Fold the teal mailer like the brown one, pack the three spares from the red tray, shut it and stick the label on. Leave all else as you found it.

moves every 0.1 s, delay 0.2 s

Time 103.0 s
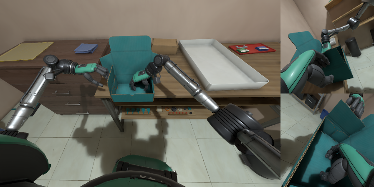C551 R496607348500600504401499512046t515514624i521575625m504576625r488577621l473579609e568572280 L451584341552585492415551484033t515477624i521429625m504429625r487428622l473426609e393576266 E509543

L515507505505502500500
L513512506503498500500m501498501
L511515506503498501500m501498501
L509519506504497506500i499497500m501498501
L507522506505497510500i499497501m500498501
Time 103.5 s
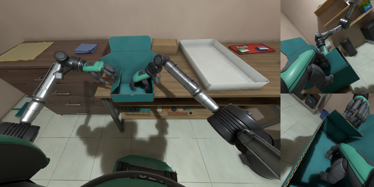C551 R496607348500600504401499512046t515514624i521575625m504576625r488577621l473579609e568572280 L459585344550586498414550501033t515477624i521430625m504429625r487428622l473426609e398578271 E509543

L505521505506496510500
L503518504507496508500i500500501e493498492
L501516503506497507500i500502500
L501514503505498507500m499501500
L501515504503499510500i500502499m500502500
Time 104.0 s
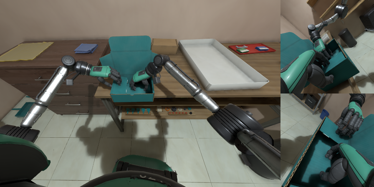C551 R496607348500600504401499512046t515514624i521575625m504576625r488577621l473579609e568572280 L462594345537592511407538501036t515478624i521427626m504426626r487428622l473426609e396578268 E509543

L500516506501500514500
L499514507500500515500
L499511506499499514500i501502499m500501499
L500509505499500512500i501503500
L500508505500500510500
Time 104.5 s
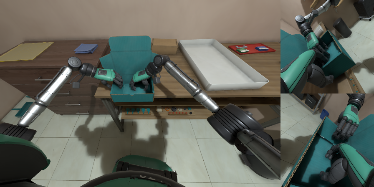C551 R496607348500600504401499512046t515515624i521575625m504576625r488577621l473579609e568572280 L461600347520597515402520501035t515477624i521428625m504428626r487428622l473426609e395576270 E509543

L500506505500500506500m500501500
Li499502500
Li499502500
hold
L500502503500500501500t500498500i500501500m500499500r500503500l499503500
